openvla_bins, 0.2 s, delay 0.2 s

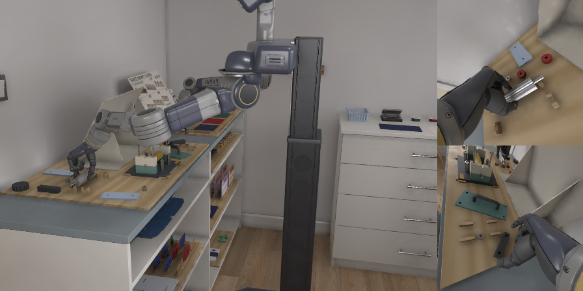R -190 -57 2058, 9 99 14, -79 16 -59, 59, tips 15 -4 124, 15 97 125, 6 44 74, -10 40 66, -21 39 60. L -470 106 1559, -1 96 27, 97 7 -22, 14, tips 15 -26 124, 15 -66 125, 7 -44 70, -10 -40 62, -21 -39 56. Base. Camera 569, 1 -96 -27

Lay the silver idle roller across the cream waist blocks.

128 128 128 128 128 128 157 128 128 128 128 128 128 128 128 128 128 128 128 128 128 128 146 93 132 128 128 128 0 127 131 130 127 125 130 128 128 126 128 128 127 128 128 127 128 128 128
